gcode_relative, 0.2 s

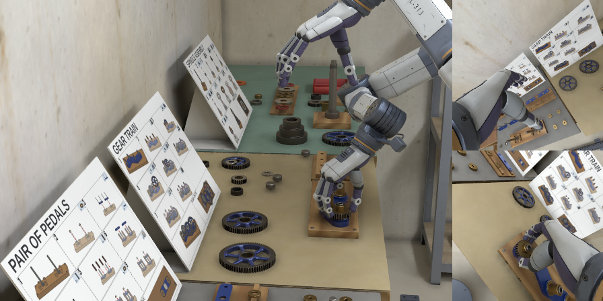R 392 58 55, 0 -1 -100, 92 39 0, 40, tips 16 18 124, 25 73 125, 6 73 126, -10 43 56, -22 41 51. L 440 337 417, 0 0 -100, -100 0 0, 96, tips 15 12 123, 21 -106 124, 4 -106 125, -13 -107 122, -28 -104 102. Base. Camera 415 1590 727, 14 -93 -33, -99 -14 -2

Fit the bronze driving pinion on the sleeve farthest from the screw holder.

T1 G91 G1 X0.0 Y0.0 Z0.0 A0.0 B0.0 C0.0 S55.4
T1 M100 (thumb) -0.1 -7.9 0.1
T1 M100 (index) -0.9 8.6 -0.1
T1 M100 (middle) 0.2 8.7 0.1
T1 M100 (ring) 0.2 -1.8 3.1
T1 M100 (little) -0.7 -0.2 3.3
